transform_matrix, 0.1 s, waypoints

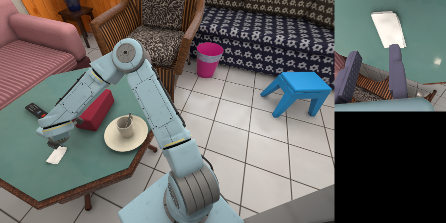R 539 275 555, 36 26 -90, -73 -52 -44, 38. Base. Camera 0 137 1160, 51 -40 -76, -62 -78 0
matrix: 0.578 -0.732 0.361 0.539 -0.816 -0.517 0.257 0.275 -0.001 -0.443 -0.897 0.555; gripper: 0.038
base: 0.000 0.000 0.000

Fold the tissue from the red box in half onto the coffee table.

matrix: 0.577 -0.733 0.360 0.539 -0.817 -0.518 0.254 0.275 0.000 -0.440 -0.898 0.555; gripper: 0.041
